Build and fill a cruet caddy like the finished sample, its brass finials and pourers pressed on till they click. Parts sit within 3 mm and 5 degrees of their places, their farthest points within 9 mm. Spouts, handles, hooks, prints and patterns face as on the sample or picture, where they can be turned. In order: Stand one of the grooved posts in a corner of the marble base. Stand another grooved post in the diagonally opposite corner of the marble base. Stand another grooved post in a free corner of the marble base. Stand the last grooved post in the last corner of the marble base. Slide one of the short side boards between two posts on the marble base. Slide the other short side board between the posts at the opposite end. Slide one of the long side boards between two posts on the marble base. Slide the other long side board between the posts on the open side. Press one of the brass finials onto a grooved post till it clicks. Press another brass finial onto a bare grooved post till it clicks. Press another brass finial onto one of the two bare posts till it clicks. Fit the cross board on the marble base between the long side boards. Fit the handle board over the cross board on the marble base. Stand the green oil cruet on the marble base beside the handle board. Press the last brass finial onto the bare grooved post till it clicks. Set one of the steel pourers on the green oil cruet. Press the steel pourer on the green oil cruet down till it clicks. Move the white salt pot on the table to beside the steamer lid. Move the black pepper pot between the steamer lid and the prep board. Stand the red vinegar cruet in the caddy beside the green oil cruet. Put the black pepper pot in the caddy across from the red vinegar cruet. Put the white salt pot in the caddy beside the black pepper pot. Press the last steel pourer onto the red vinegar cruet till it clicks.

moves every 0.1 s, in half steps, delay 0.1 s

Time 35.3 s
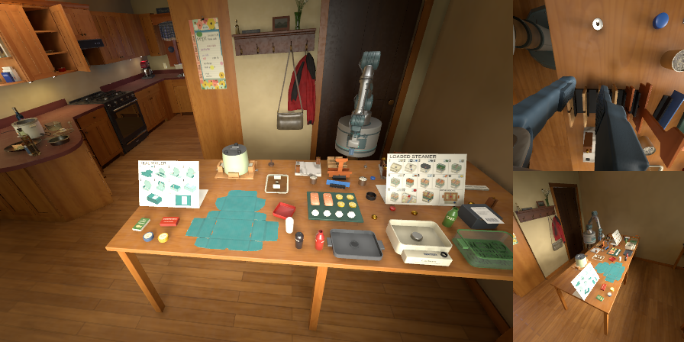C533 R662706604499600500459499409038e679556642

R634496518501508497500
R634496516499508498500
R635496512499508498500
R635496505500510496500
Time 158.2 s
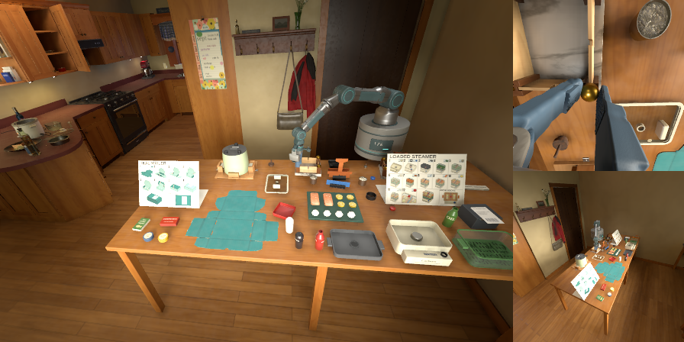C533 R560718591500600501456501410027e634599615

hold
R503498501
hold
hold
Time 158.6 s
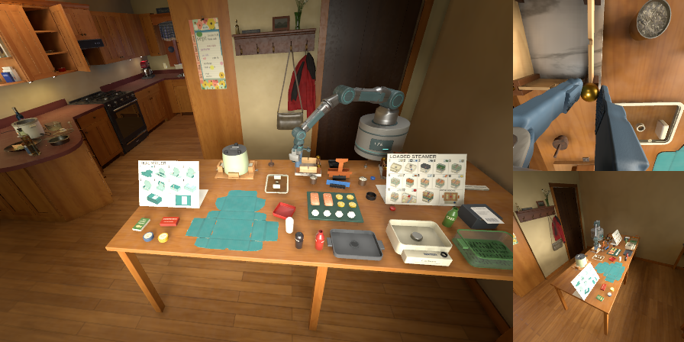C533 R560718591501600501456501410027e634599615

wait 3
R504500503
R505504502
R505508502
R505512502
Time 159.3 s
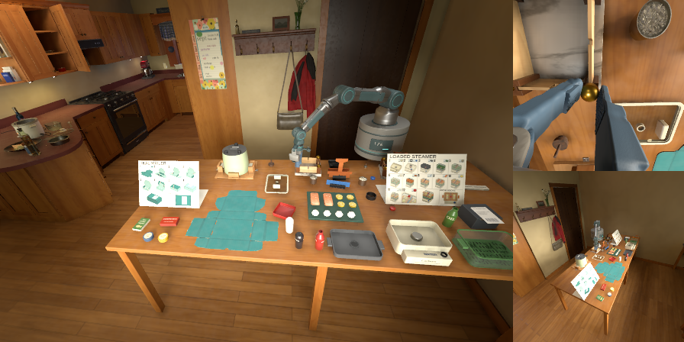C533 R560718591500600501456501410027e634599615

R505518502
R503520501
R503522501
R503498501
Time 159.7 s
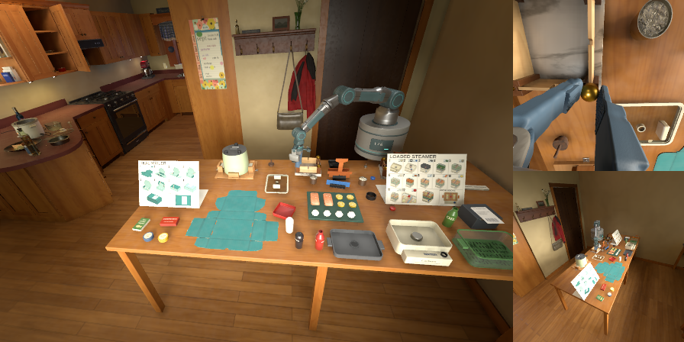C533 R560718591501600501456502410027e634600614

hold
hold
hold
hold
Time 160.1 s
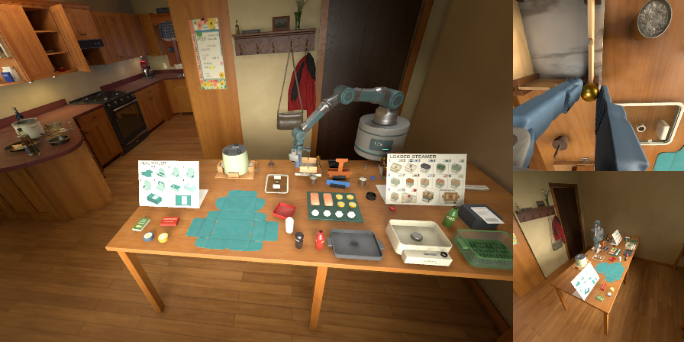C533 R560718591500600501456501410027e634599615

hold
R503496501
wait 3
R503496501500500500510
hold
hold
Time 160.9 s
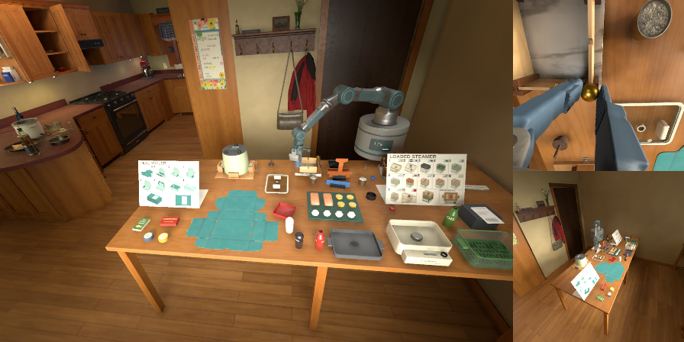C533 R560718591501600501456501410027e634599615

hold
hold
hold
R504478498
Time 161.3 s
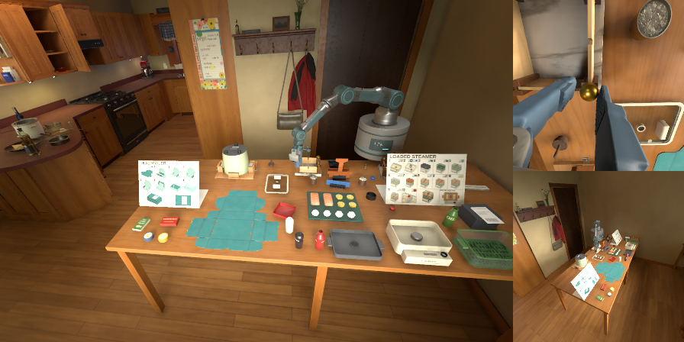C533 R560718591501600501456501410037e634599615

R508458498
R534448497
R566454494498498496493
R592466492495490480500
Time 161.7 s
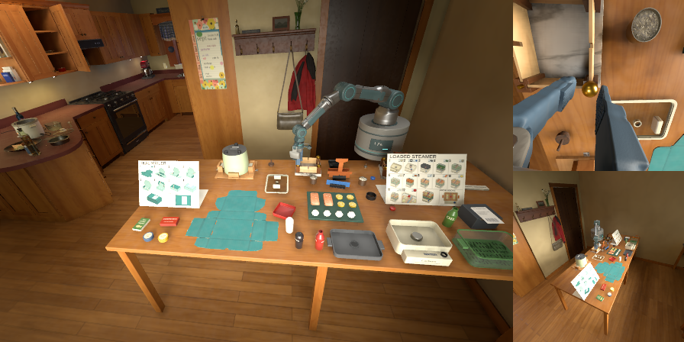C533 R562712590500600501456501410037e636592615

R607478492493480463486
R622486492490476454500
R635488487487476451494
R643488489484476450500
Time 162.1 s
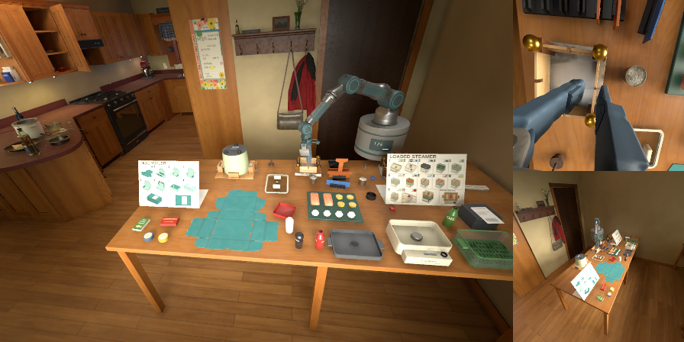C533 R583707588521598497467505406023e640583614

R641494489482476451497
R626502491485482460500
R605514492488488472500
R568536496493494483500
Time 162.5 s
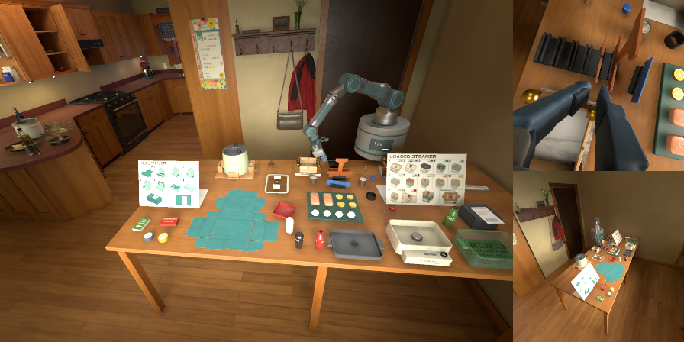C533 R613706586552585493484501401014e641581613

R536554498
R514550500
R506532499
R502514500
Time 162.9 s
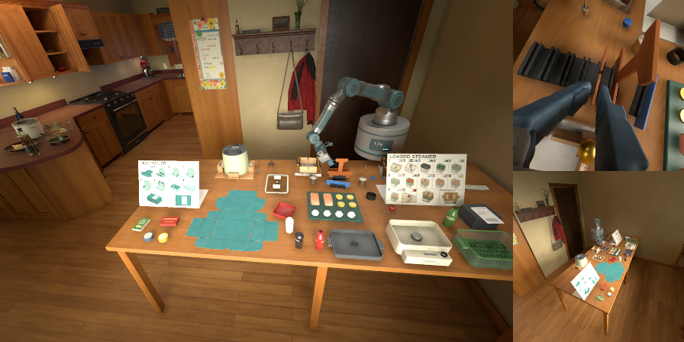C533 R620715585557582492486500401014e639587611

hold
hold
hold
R514510498
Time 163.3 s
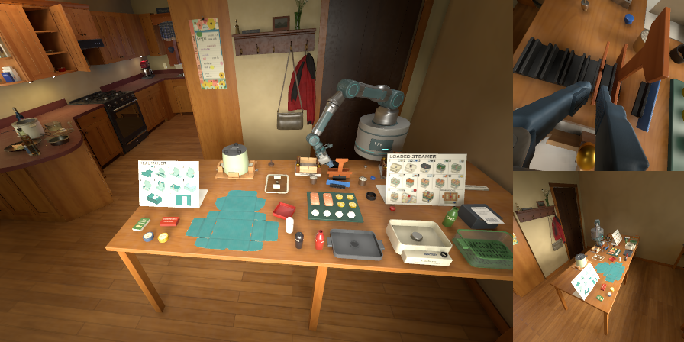C533 R620717585557582492486500401014e638589611

R523522495
R531532493
R530534496500500502497
R524530501
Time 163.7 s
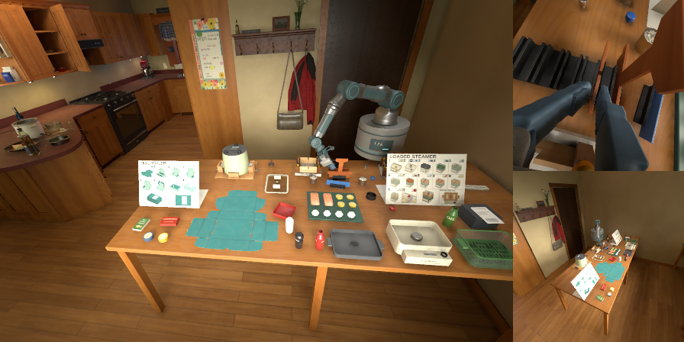C533 R625724584557582492486500401014e638591609

R517518504
R508506503
hold
hold
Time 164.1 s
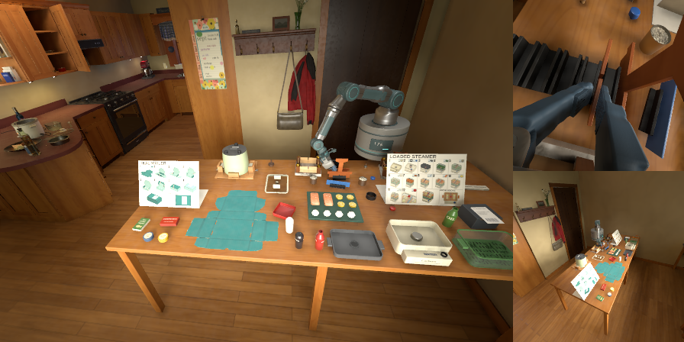C533 R627726584556582492486500401011e638593609

R502498502500500500489
hold
hold
hold
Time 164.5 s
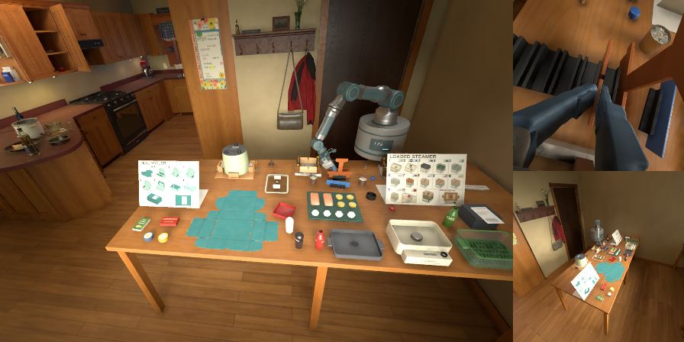C533 R627727584556582492486500401005e638593609

hold
hold
R502478502
R503456506
R506444527
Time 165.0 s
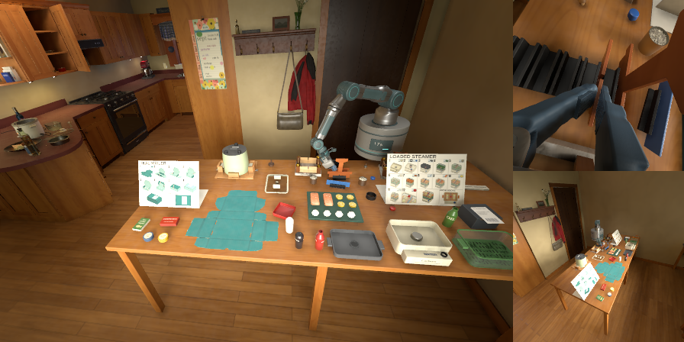C533 R627723584556582492486500401005e639589609

R509442549
R500430542
R485422522500496498500
R467434511502484498500
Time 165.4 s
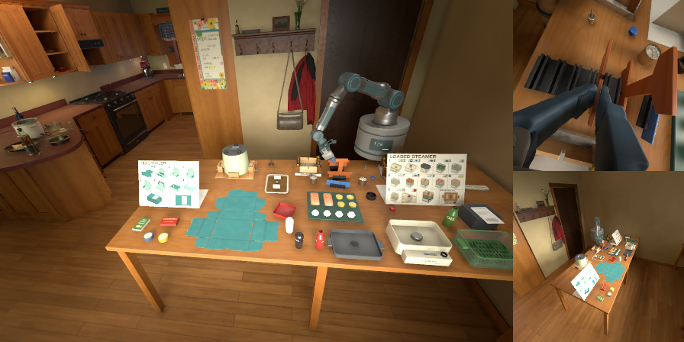C533 R627711592556582492486499401005e641580614

R455454510502470498500
R455472510500454500500
R458482511500442500500
R457488513500436500500
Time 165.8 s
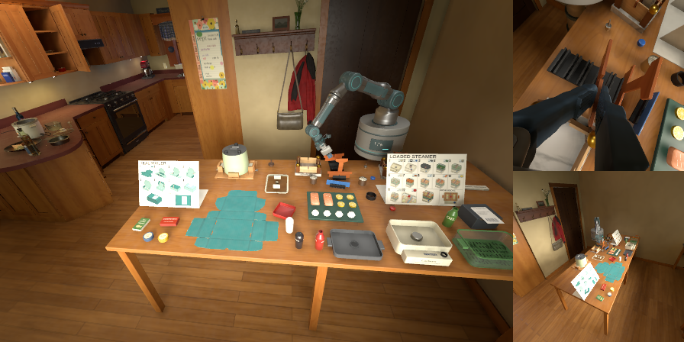C533 R618702594557582506512499401005e642579613

R453488514502434500500
R445490515502434501500
R442492514502434501500
R441494514500434500500
